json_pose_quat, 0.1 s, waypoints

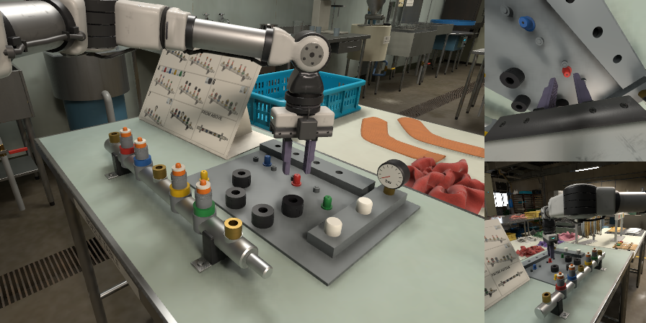R 784 -56 49, -1 0 -100, 72 -69 -1, 32. Base. Camera 262 -335 351, 70 56 -45, 63 -78 1
{"arm": {"position": [0.784, -0.056, 0.049], "rotation": [0.003, -0.920, -0.392, 0.003], "gripper": 0.032}, "base": [0.000, 0.000, 0.000]}

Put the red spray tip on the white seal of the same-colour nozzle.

{"arm": {"position": [0.789, -0.060, 0.042], "rotation": [0.002, -0.894, -0.448, 0.003]}}
